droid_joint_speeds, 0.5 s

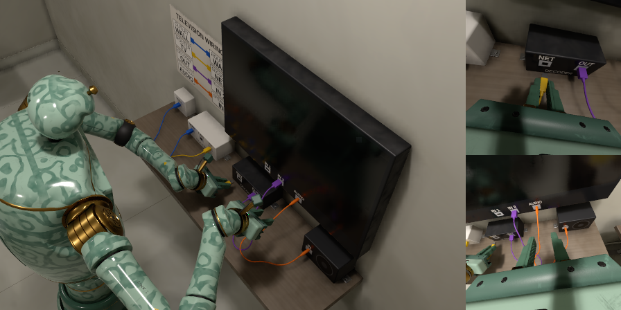R joints 34 77 -29 133 65 -68 -116, 491 -315 1047, 76 15 -64, 20 -98 0, 31. L joints 50 7 -78 92 26 -101 -70, 523 -24 857, 76 1 -64, 1 -100 -1, 14. Torso joints 336. Base. Camera 55 -926 2169, 32 58 -75, 87 -50 -1

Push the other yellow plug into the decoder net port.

[0.00, 0.00, 0.00, 0.00, 0.00, 0.00, 0.00, 0.72, 0.00, -0.14, 0.06, -0.21, -0.03, -0.06, 0.10, 1.00, 0.000, 0.000, 0.000, 0.000]
